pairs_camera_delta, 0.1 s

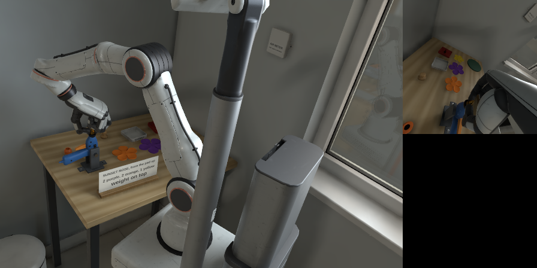R -409 1 1271, -15 84 52, 92 -7 37, 1, tips 24 50 154, 26 81 156, 9 64 89, -14 60 80, -31 59 72. Base. Camera 859, 16 -85 -50

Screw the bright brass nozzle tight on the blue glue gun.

position x=-2 y=+1 z=+0 rotation rx=-4.7 ry=+22.3 rz=+13.7 grip=-1 thumb thumb_x=+2 thumb_y=+15 thumb_z=-8 index index_x=+3 index_y=-13 index_z=-8 middle middle_x=+0 middle_y=-1 middle_z=+0 ring ring_x=+0 ring_y=+1 ring_z=-1 little little_x=+1 little_y=+0 little_z=+0 | base forward=+0 left=+0 turn_left=+0.0
